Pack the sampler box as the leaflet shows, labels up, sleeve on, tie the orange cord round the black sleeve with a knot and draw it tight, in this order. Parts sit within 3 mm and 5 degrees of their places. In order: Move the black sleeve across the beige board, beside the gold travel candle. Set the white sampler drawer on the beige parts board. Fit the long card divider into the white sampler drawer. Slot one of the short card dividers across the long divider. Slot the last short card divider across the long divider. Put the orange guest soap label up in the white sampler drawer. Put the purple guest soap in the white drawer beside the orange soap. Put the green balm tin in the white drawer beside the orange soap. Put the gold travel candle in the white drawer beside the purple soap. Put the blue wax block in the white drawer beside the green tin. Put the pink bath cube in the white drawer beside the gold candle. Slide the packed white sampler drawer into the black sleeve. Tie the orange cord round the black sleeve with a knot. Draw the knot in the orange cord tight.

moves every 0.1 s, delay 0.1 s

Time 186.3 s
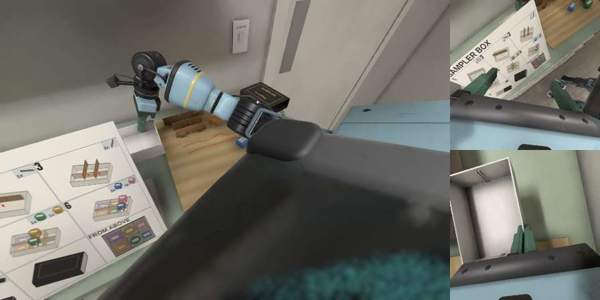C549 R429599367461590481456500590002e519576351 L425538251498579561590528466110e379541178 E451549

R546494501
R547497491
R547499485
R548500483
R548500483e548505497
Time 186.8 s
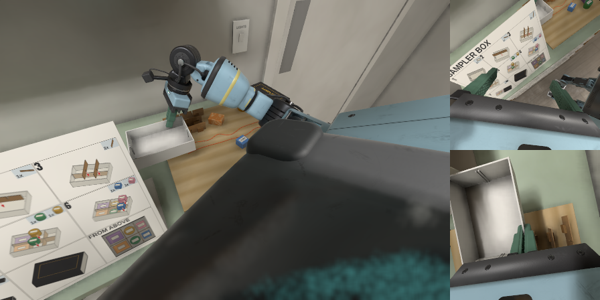C549 R454597364460590482457499590002e545580353 L425538251498579561590528466110e379541178 E451549

R546501483
R544502483
R541502485
R529506489499500500500
R517511494
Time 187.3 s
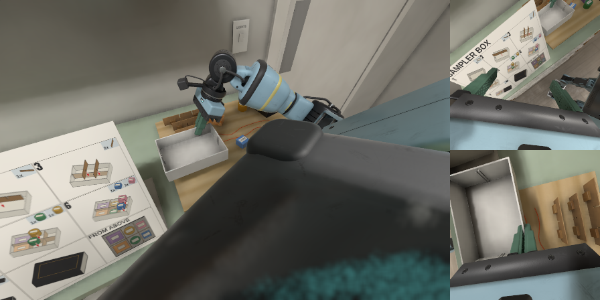C549 R478598356460590482457499590002e570578350 L425538251498579561590528466110e378541178 E451549

R507514498
R501515500
R500516500
R500516500
R500516500
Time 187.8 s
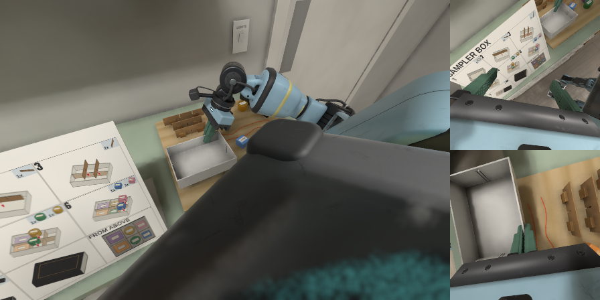C549 R481606355460590481457500590002e574579348 L425538251498579561590528466110e379541178 E451549

R500515500
R500512500
R499507500500500500512
R500504500
R500501500
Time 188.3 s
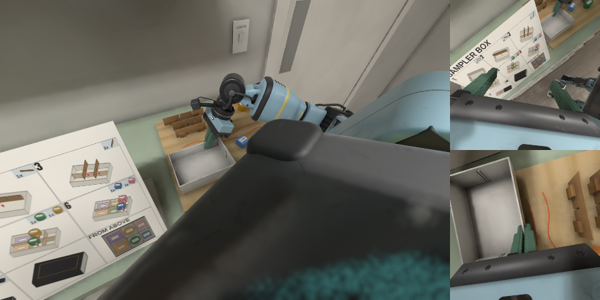C549 R480612355460590481457500590009e574581346 L425538251498579561590528466110e379541178 E451549

hold
hold
hold
R500492500
R500483500
R498473504
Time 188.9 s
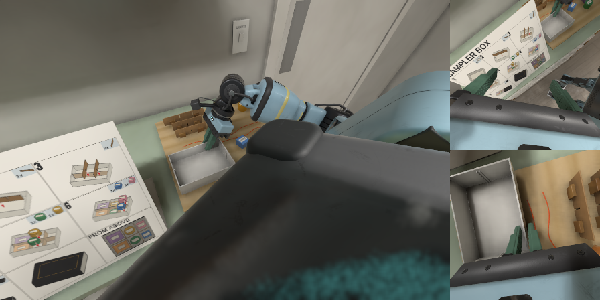C549 R480610355460590481457500590014e574580347 L425538251498579561590528466110e379541178 E451549

R495468509500500499500
R488472521500500498500
R481481534501501497510
R477490542502501497500
R475495545502500497500
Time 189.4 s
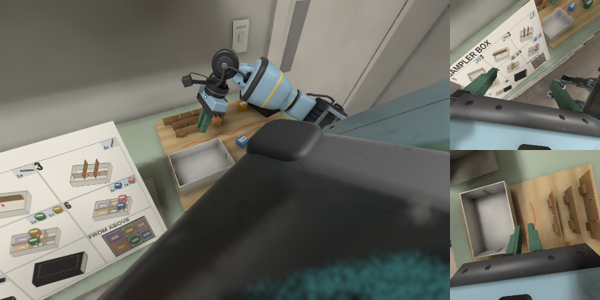C549 R474596366463591482458500591021e559577353 L425538251498579561590528466110e379541178 E451549

R475500547502500496500
R474504548502500496500
R475509545502501497500
R477511543502501497500
R482511535502501497500
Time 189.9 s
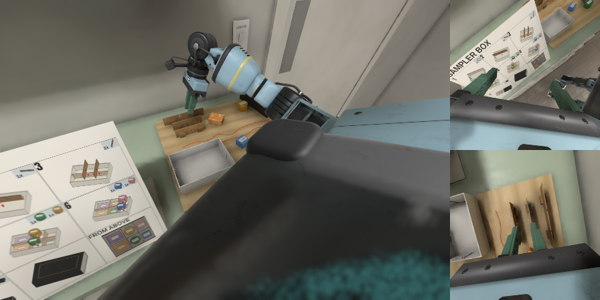C549 R461598391469594484458501591024e534570357 L425538251498579561590528466110e379541178 E451549

R487508524
R494506513502500499500
hold
hold
hold
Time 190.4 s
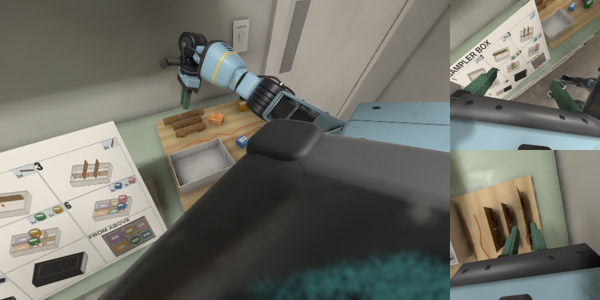C549 R456601400472595486458501591024e527566356 L425538251498579561590528466110e379541178 E451549

hold
R500504500
R500508500
R501514500501500501500
R501517500
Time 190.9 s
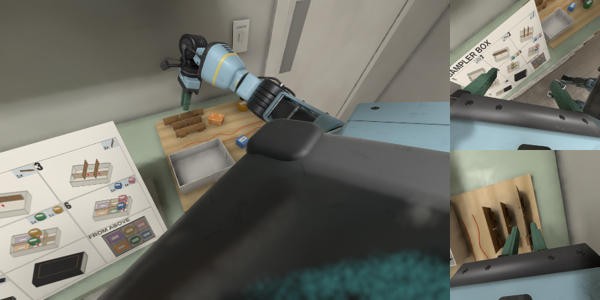C549 R456603400471595486458500591024e528568356 L425538251498579561590528466110e379541178 E451549

R501517500
R500514500500499500500
R500511499
R500507500
hold
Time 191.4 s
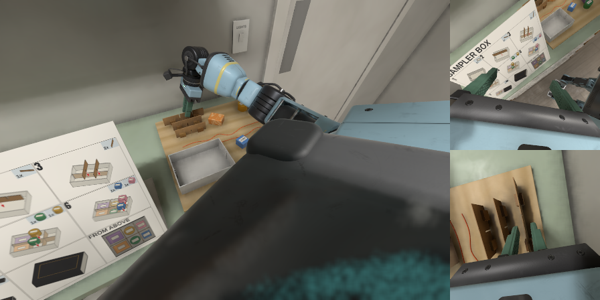C549 R457611400471595486457500590024e528571355 L425538251498579561590528466110e379541178 E451549

R500501500
R500500500500500500476
hold
R500500500
hold
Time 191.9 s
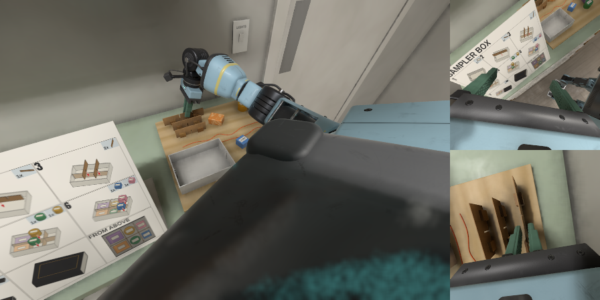C549 R457611400471595486457500590001e528571355 L425538251498579561590528466110e379541178 E451549

hold
hold
R500494500
R500487499
R501475498e499494501
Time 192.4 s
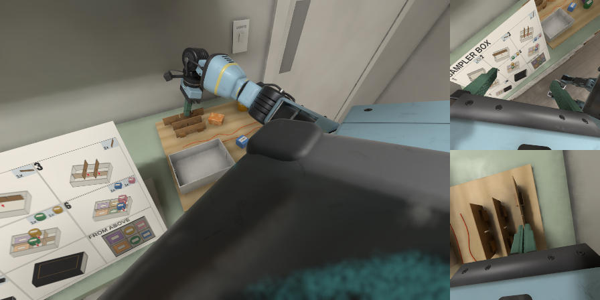C549 R457610400471595486457500590001e528570356 L425538251498579561590528466110e379541178 E451549

R502467495
R506468482
R512476469
R516485459e535509502
R519491453e540506501
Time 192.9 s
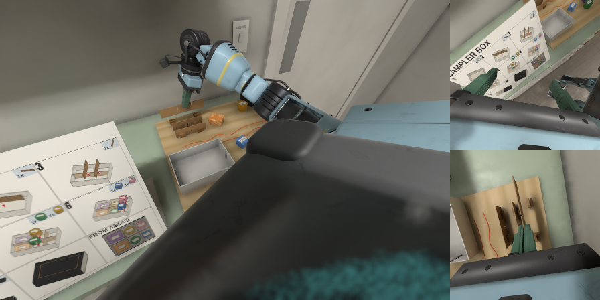C549 R460595390471595487457499590001e538571357 L425538251498579561590528466110e378541178 E451549

R520496449
R520497448
R520500447
R520501448
R520502448
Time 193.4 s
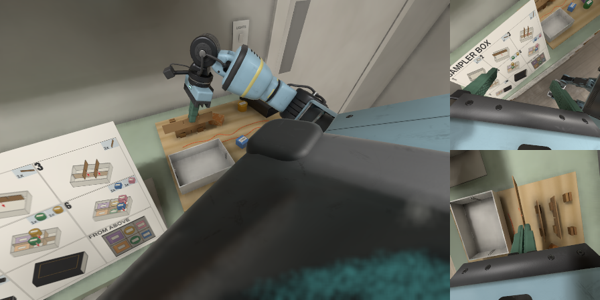C549 R471593363471595488457499590001e557574355 L425538251498579561590528466110e378541178 E451549

R519504449
R517508454
R514510461
R509510475
R504508489
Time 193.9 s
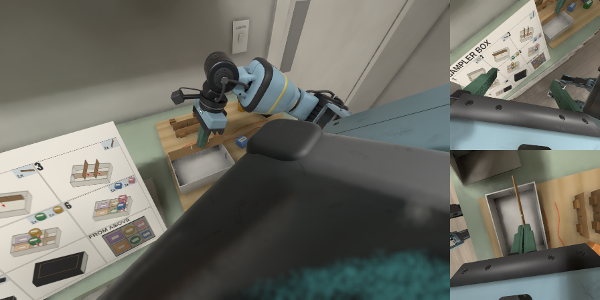C549 R480597339471595487457499590001e567575353 L425538251498579561590528466110e378541178 E451549

R501505497
hold
R500501500499500499500
hold
hold
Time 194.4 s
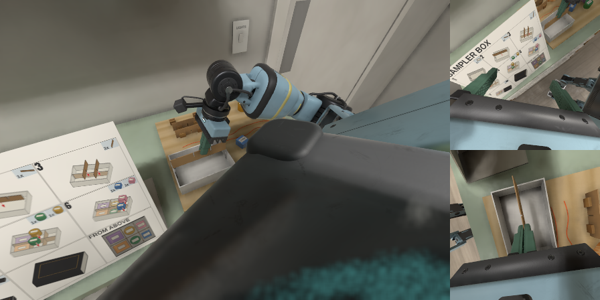C549 R480599338472595486457500590001e567575352 L425538251498579561590528466110e378541178 E451549

R500501500
R501502500500499501500
R501502500
R501502500
R500502500499500500500
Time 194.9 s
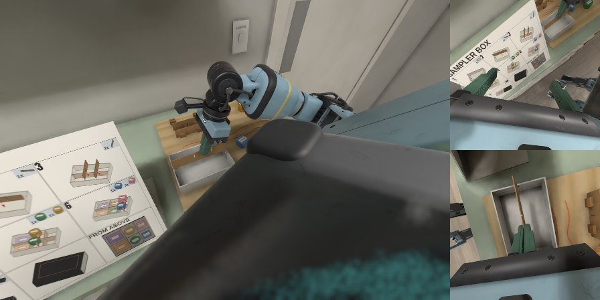C549 R481599337471595486456500590001e568575352 L425538251498579561590528466110e378541178 E451549

hold
hold
hold
hold
R501502501501500500500
R501504501
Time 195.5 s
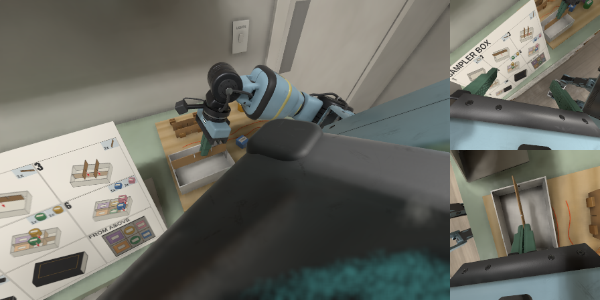C549 R481600338471595485456501590001e568575352 L425538251498579561590528466110e378541178 E451549

R500505500
R500506500
R500506500
R500506500
R500506500
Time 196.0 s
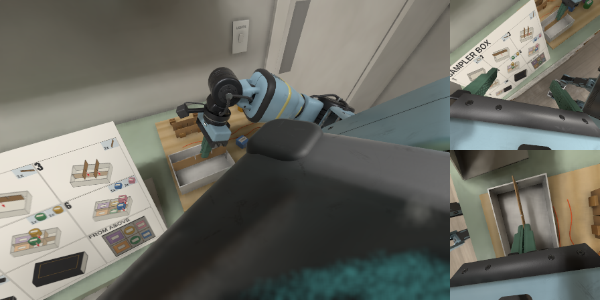C549 R481603338471595486456500590001e569576351 L425538251498579561590528466110e378541178 E451549

R500505500
R500505500
R500506500
R500506500
R500506500
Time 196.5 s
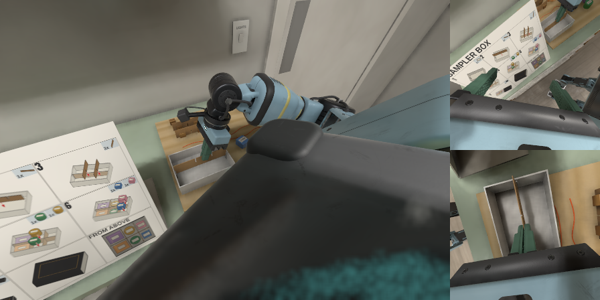C549 R481606338471595486456500590001e570577350 L425538251498579561590528466110e378541178 E451549

R500506500
R500506500
R500505500
R500506500
R500506500
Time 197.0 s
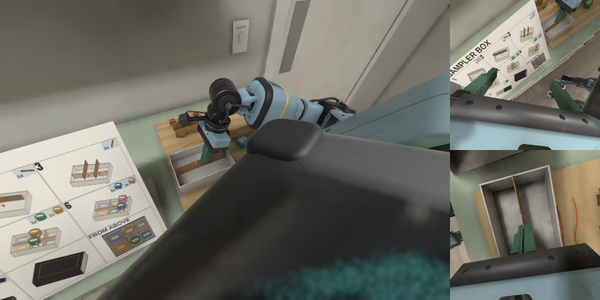C549 R481610338471595486456500590001e571578350 L425538251498579561590528466110e378541178 E451549

R500504500
R500502500
hold
hold
R500500500500501500511
hold
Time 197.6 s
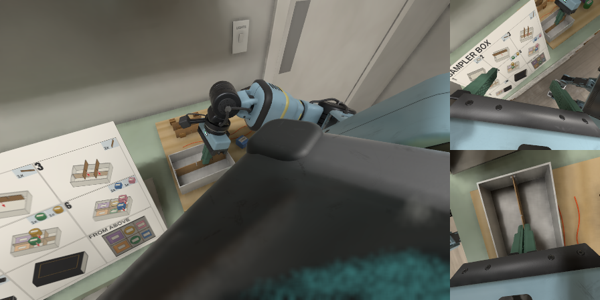C549 R481611338471595486457500590006e571578350 L425538251498579561590528466110e378541178 E451549

R500500500500500500500
hold
hold
hold
R500494500
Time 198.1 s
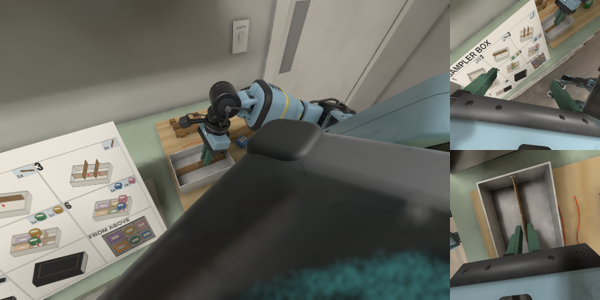C549 R481611338471595486457500590012e571578350 L425538251498579561590528466110e378541178 E451549

R500486501
R499477504
R497473509
R493475521500500499500
R489481532500500498512
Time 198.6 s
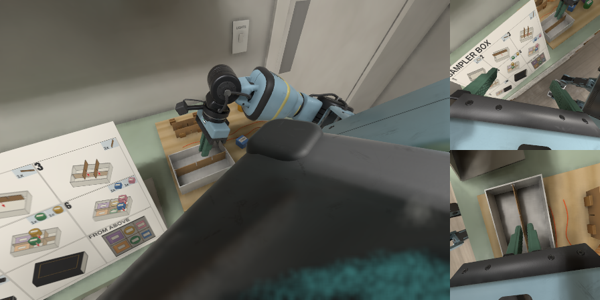C549 R479599343472595486457500590012e567575352 L425538251498579561590528466110e378541178 E451549

R486488539501500498500
R486494544
R485499546501500499500
R485503546501500498500
R486508544
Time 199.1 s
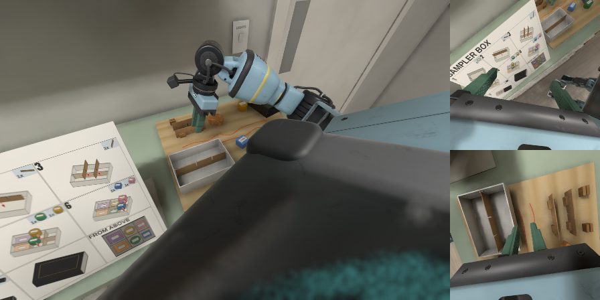C549 R472596366475596487457501590024e554574356 L425538251498579561590528466110e378541178 E451549

R487510541502501499500
R490509531502501499500
R493507520
R496504510
R499501504501500500500
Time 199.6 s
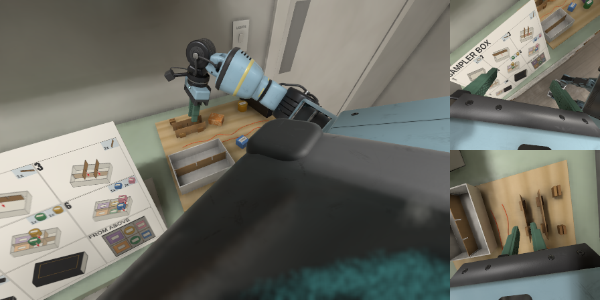C549 R467600380476596488457501590024e546573356 L425538251498579561590528466110e378541178 E451549

hold
hold
R500504499
R501509499
R502515499
R502517499
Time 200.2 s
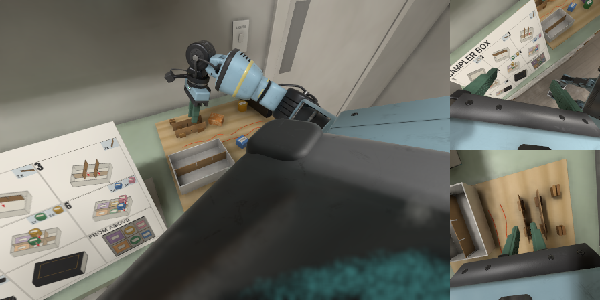C549 R467603380477597489457500590024e547574356 L425538251498579561590528466110e378541178 E451549

R501517499
R500515500
R500511500
R500507500
R500503500
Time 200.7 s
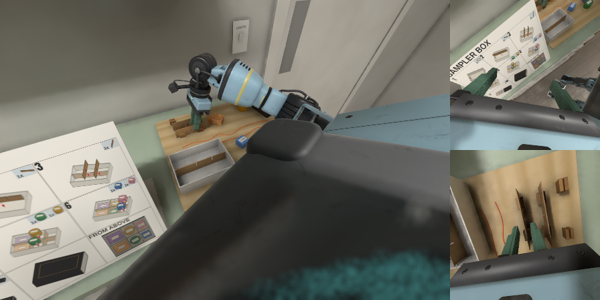C549 R468611380477597489457500590024e548576355 L425538251498579561590528466110e378541178 E451549

R500501500
hold
R500500500500500500476
hold
hold
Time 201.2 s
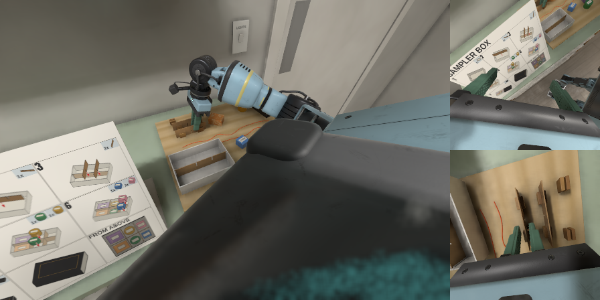C549 R468611380477597489457500590004e549577355 L425538251498579561590528466110e378541178 E451549

hold
hold
hold
R500494500
R500486499
R500474498500501500500
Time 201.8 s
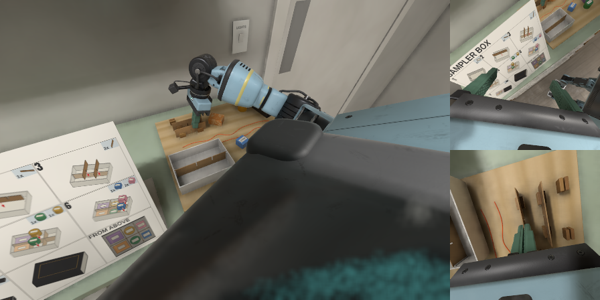C549 R468608380476597489457500590001e548576355 L425538251498579561590528466110e378541178 E451549

R501467495500504499500
R502468486500513500500
R503476476500522500500
R505485468500530500500e516496501
R506491462500535500500e516497500
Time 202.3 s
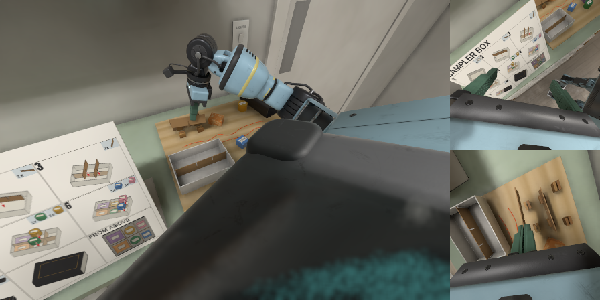C549 R469594370474597497487499599001e552572356 L425538251498579561590528466110e378541178 E451549

R507496460499537500500
R507497460499537500500
R506500460499537500500e495502500
R506501460499537499500e490498502
R507502461500537499500e486495503
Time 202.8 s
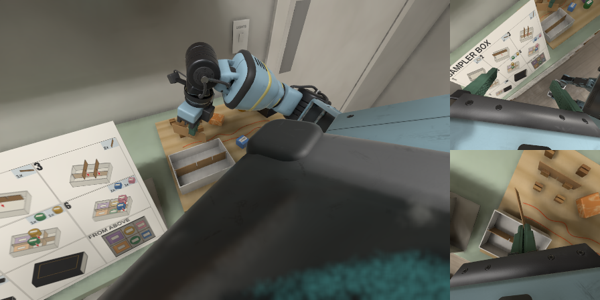C549 R473593348478597514553499585001e553572356 L425538251498579561590528466110e379541178 E451549

R507504462500535500500e482495503
R507508464499532500500e480495503
R506509470499528500500e481495502
R504509480500519500500e487495501
R502509491500509500500e495496501
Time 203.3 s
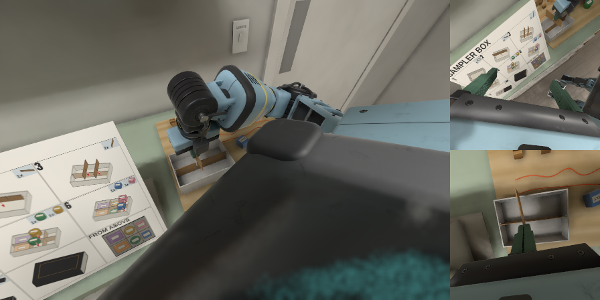C549 R476597332488596524589499546001e543570358 L425538251498579561590528466110e379541178 E451549

R501506497
R500501500499501500500
R500500500
hold
hold
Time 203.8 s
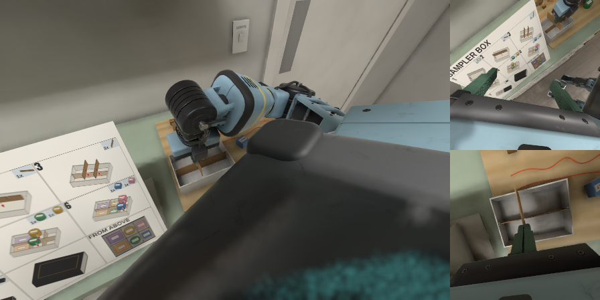C549 R476598331489597524590500543001e543569358 L425538251498579561590528466110e379541178 E451549

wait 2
R500501501501500500500e503494502
R501502502e504491503
R501502501501500501500e504493502
Re502497501
hold
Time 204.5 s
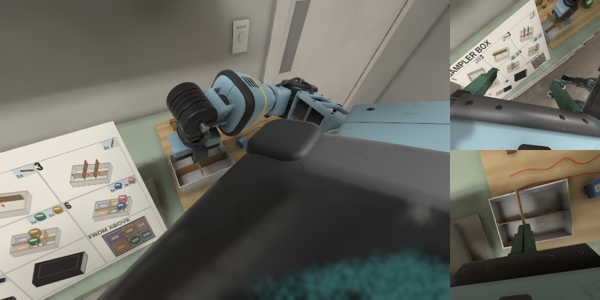C549 R476599331488596525590500543001e545566358 L425538251498579561590528466110e379541178 E451549

hold
hold
R500501501
R500502501e502497501
R500504500e502495501
R499505500e502497501
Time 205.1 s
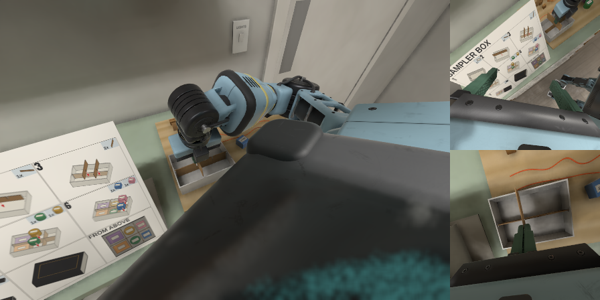C549 R476600331488596525590500543001e545565359 L425538251498579561590528466110e378541178 E451549

R500506500e502499500
R500506500500500500500e502499500
R500506500e502499500
R500506500
R500506500
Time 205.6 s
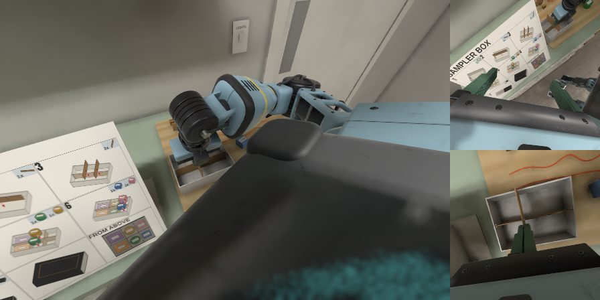C549 R476603331488596525590500543001e546565359 L425538251498579561590528466110e378541178 E451549

R500505500
R500505500
R500506500
R500506501
R500506500
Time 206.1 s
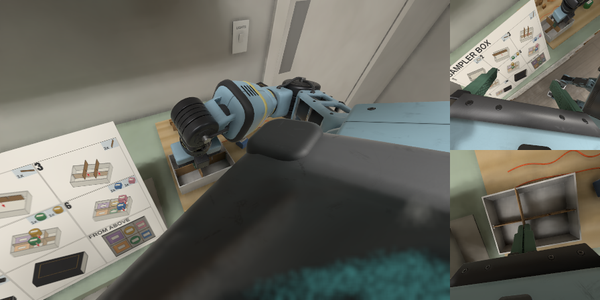C549 R476606331488596525590500543001e547566358 L425538251498579561590528466110e378541178 E451549

R500506500
R500506500
R500505500
R500505500
R500505500
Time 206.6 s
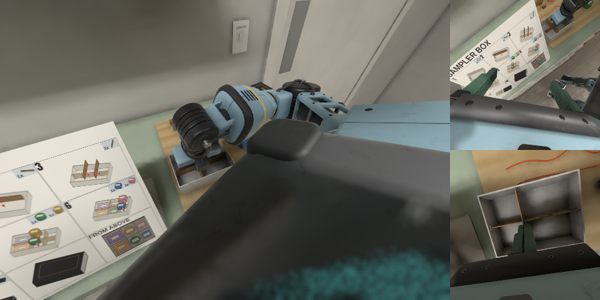C549 R476609331488596525590500543001e547568358 L425538251498579561590528466110e378541178 E451549

hold
R500501500
hold
hold
R500501500500500500511
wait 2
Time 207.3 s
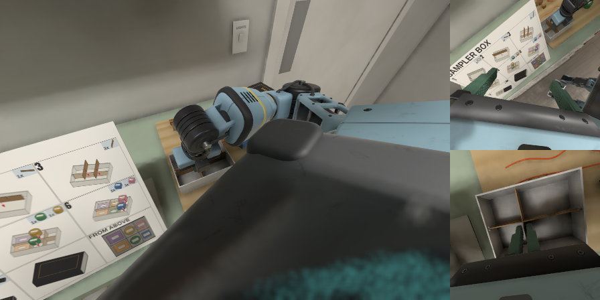C549 R476610331488596525590500543012e547568358 L425538251498579561590528466110e378541178 E451549

hold
hold
hold
hold
R500492500
R500484501500499500500
